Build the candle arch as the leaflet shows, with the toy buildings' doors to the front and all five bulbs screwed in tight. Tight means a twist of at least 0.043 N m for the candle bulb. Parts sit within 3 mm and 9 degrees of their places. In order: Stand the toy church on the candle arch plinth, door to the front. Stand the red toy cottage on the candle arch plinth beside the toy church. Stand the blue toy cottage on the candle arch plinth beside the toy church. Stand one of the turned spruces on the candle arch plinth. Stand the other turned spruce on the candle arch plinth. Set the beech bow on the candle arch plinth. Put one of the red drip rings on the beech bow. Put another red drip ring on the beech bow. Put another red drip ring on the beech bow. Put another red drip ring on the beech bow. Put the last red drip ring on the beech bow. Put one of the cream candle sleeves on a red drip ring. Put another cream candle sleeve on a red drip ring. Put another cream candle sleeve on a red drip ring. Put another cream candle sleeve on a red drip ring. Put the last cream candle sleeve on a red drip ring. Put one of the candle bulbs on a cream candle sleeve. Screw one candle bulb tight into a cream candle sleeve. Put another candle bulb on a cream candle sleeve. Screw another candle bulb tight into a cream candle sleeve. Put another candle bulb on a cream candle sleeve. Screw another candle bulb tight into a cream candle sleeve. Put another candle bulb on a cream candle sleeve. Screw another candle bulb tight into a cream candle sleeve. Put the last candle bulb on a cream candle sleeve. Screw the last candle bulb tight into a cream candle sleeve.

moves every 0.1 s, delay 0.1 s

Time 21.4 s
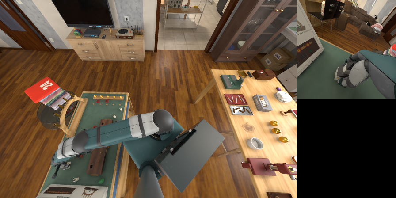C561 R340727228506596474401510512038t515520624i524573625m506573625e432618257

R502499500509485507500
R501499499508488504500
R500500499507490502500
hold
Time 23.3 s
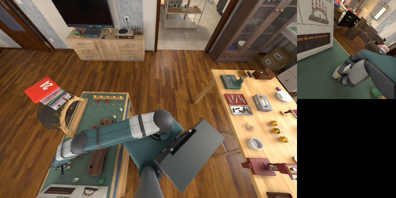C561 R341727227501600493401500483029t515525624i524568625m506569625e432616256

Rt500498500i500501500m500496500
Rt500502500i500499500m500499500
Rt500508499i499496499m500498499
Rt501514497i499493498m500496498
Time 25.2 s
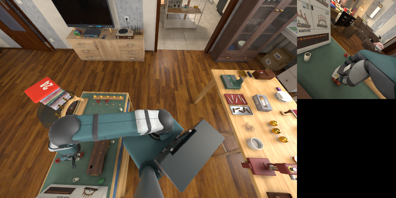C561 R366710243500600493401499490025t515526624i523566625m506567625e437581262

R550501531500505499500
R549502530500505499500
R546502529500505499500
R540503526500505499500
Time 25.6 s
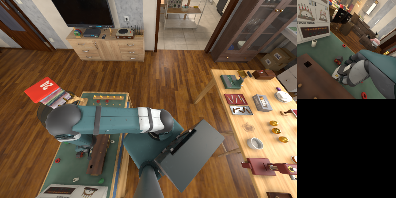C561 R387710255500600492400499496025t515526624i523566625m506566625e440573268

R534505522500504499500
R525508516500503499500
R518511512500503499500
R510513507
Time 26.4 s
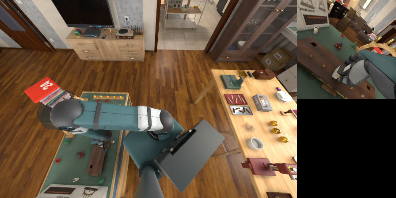C561 R404716266500600492400501504025t515526624i523566625m506566625e438576273

R500500500
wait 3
R500500501
R500501501499502500500
R500502502
R500503501
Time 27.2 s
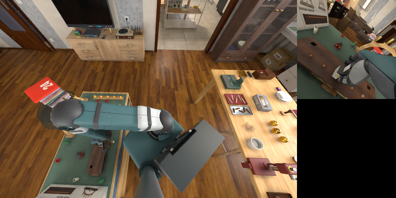C561 R404717266500600492400501505025t515526624i523566625m506566625e438577273

R500504500
R501505500
R500506500
R500506500
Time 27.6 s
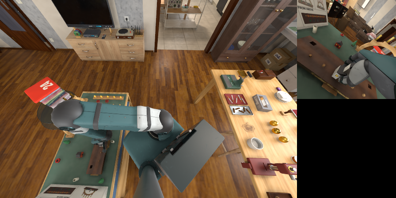C561 R404718266500600491400501506025t515526624i523566625m506566625e437578273

R500504500
hold
hold
hold
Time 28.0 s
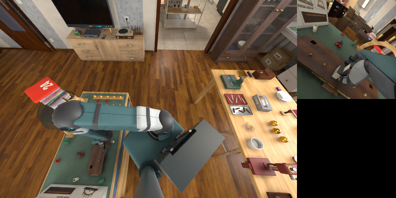C561 R404720266500600491400501506025t515526624i523566625m506566625e436580273

hold
hold
R500500500
hold
hold
hold
R500500500
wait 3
Rt501510498i500496499m500496499
R500501500t500503500i500499500m500499500
R500502501t500499500i500501500m500501500
Rt500497500i500503500m500503500
Rt500496500i500505500m500505500
hold
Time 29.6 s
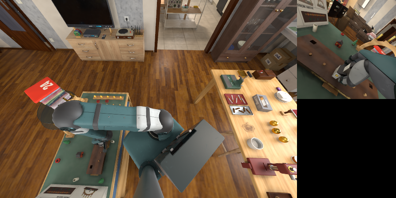C561 R404720266500600491400501506029t515524625i524568625m506568625e436580273

Ri500503500
Rm500501500
Ri500501500m500501500
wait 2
R500486500t500498500i500502500m500502500
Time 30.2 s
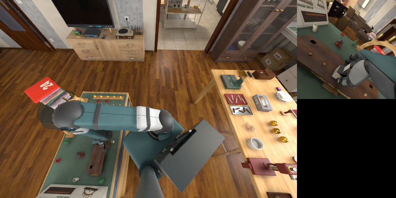C561 R404720266500600491400501506037t515521625i524572625m506573625e436580273

R500472500
R500462500
R501460500
R500463499
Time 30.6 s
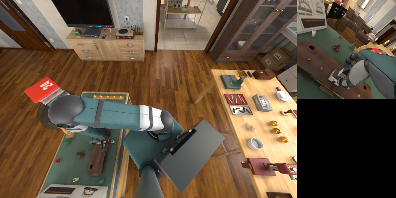C561 R404709266500600491400500506040t515519625i524574625m507574625e441571273

R498469499
R493478497500499499500
R487486494501498500500
R479495490501496500500
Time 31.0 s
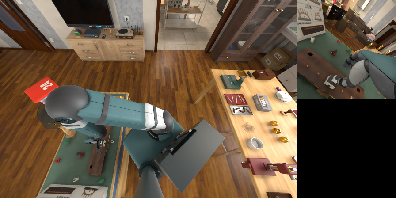C561 R402697265500600491400501505040t515519625i524574625m507575625e449559274

R472502486502495500500
R463511482502493500500
R457518479503492501500
R454522477503492501500
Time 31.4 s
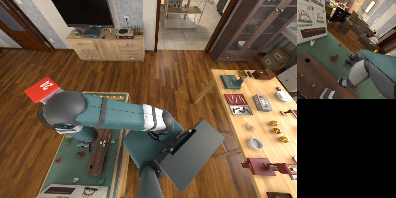C561 R389699260501600494400501497040t515519625i524574625m507575625e447562271

R454523476502493501500
R457522478502493501500
R461521481502494501500
R469521485502495501500
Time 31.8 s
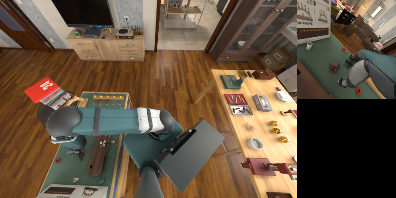C561 R371709251501600498401501487040t515519625i524574625m507575625e439576266

R478520489501497501500
R487518493
R494515497500499502500
R498509499
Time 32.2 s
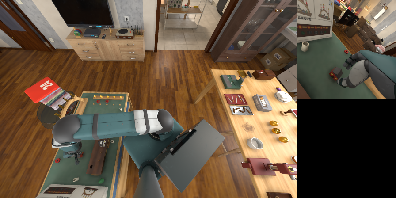C561 R363717247501600500401501483040t515519625i524574625m507575625e435587264

hold
R500500500500500500500
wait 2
R501500500
hold
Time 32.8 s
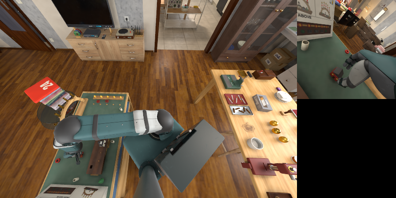C561 R362718247500600500402500482040t515519625i524574625m507575625e434590263

hold
hold
R496500499495506499500t500502500i500499500m500499500
R493500497491512499500
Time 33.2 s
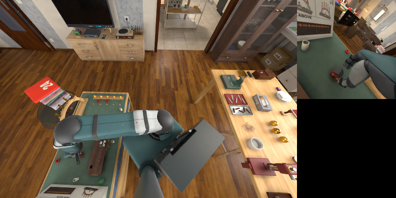C561 R362718247500600500401500483040t515519625i524574625m507574625e434590263

R493504497490513499500t500501500
R495509498492510500500m500499500
R497518499496506500500
R499525500
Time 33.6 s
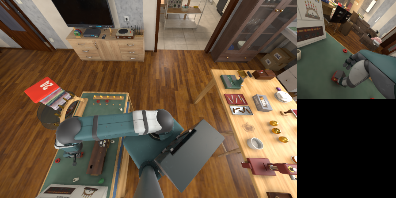C561 R360721245500599487400500499038t515521625i524573625m506573625e433593263

R500526500
R500521501499501500500
R500511501496507498500
R500504502492513495500
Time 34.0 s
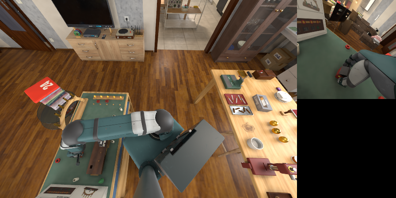C561 R360730245501599486400501501038t515520625i524573625m506573625e431601263

R498499503489518493500
R499499503488521492500
R499499503488521493500
R499499503489519495500
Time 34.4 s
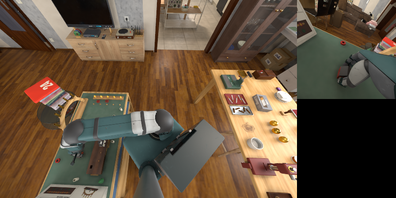C561 R359730245505595470404513526038t515520625i524573625m506573625e431602264

R500500503491516496500
R500500503494511497500
R500500501500501500500
R501500500505491502500
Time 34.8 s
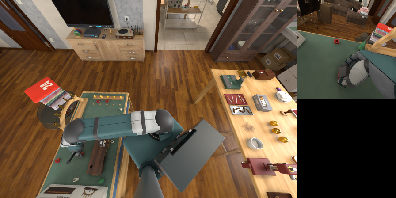C561 R359730246502591459412521542038t515520625i524573625m506573625e431602265

R501500499509484504500
R501499499511481506500
R501499499510482506500
R501500500509485505500
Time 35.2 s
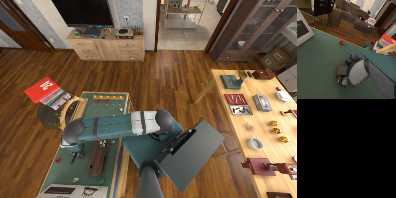C561 R359730246504596471403511523038t515520625i524573625m506573625e431602265

R501501500507488504500
R501500500506491504500
R501500499503495502500
R500500499501498501500
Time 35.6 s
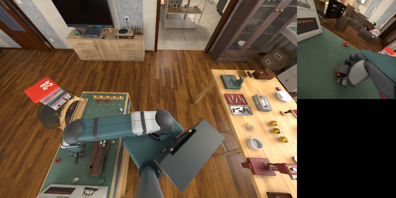C561 R360731246502598482400504509038t515520625i524573625m506573625e431602264

R500500500
hold
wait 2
Rt500505500i500495500m500495500
hold
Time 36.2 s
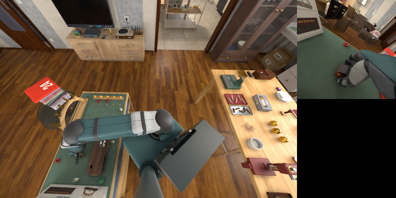C561 R360731246502598482400504508038t515520625i524573625m506573625e431602264

Rt500505500i500495500m500495500
Rt500505500i500495500m500495500
Rt500500499i500495500m500495500
Rt500503499i500499500m500499500
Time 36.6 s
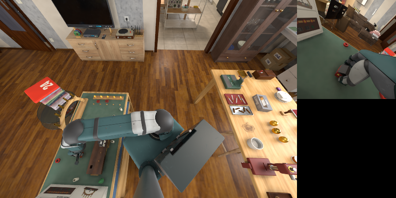C561 R360731246502598482400504508028t515525625i524568626m507568625e431602264

R500500500t501510498i499498499m500498499
Rt501516497i499496499m500497498
Rm500495498
Ri499493498m499493497
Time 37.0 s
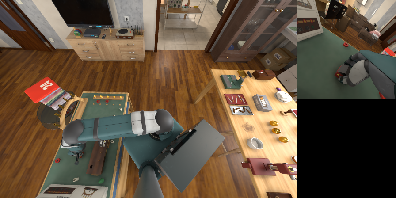C561 R360731246502598482400504508026t515527624i524568626m507567625e431602264

Ri499492498
hold
Rm500493498
R501496500
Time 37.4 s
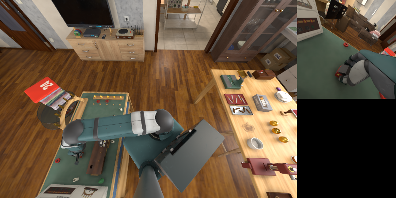C561 R360731246502598482400504508025t515527624i524567625m506567625e431602264

R503488500
R508482501
R516482502
R526484502500499500500
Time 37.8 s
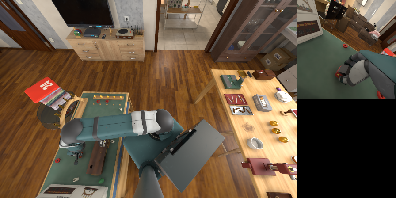C561 R361727246502598482400503508025t515527624i524567625m506567625e432598264

R537485502
R545486503
R550487503500499499500
R550489503
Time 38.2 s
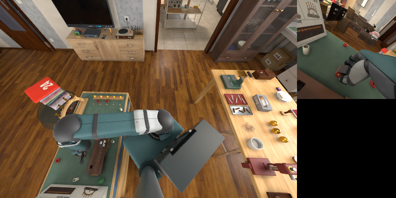C561 R375720247501598482400503507025t515527624i524567625m506567625e435586264

R547491502500498499500
R542494502
R536497502
R529501502500499499500
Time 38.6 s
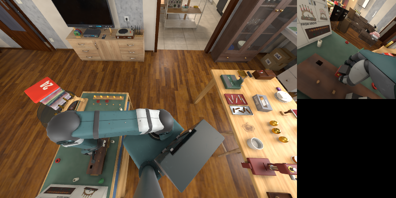C561 R394716249502598482400503505025t515527624i524567625m506567625e438578263

R521505501
R513509500
R506511500
R502510500
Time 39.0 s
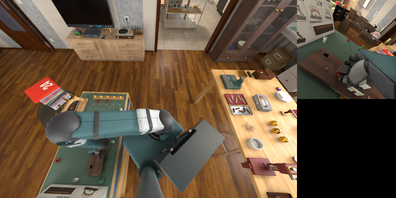C561 R403718249503598482400504505025t515527624i524567625m506567625e439578263

hold
hold
hold
hold
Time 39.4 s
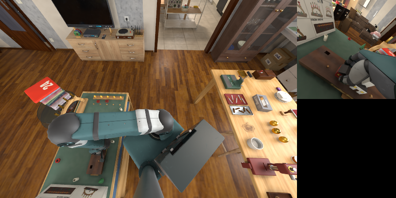C561 R404720249503598482400504505025t515527624i524567625m506567625e438580262

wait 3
R500500500500499501500
R500501500501499501500
R500502500501499501500
R500503501
R500505500
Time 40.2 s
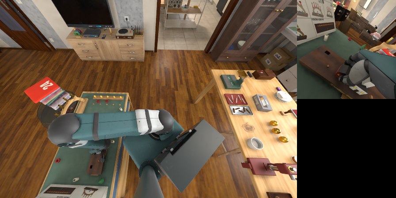C561 R404721249502598483400503503025t515527624i524567625m506567625e437581262

R500505500
R500505500
R500505500
R500504500
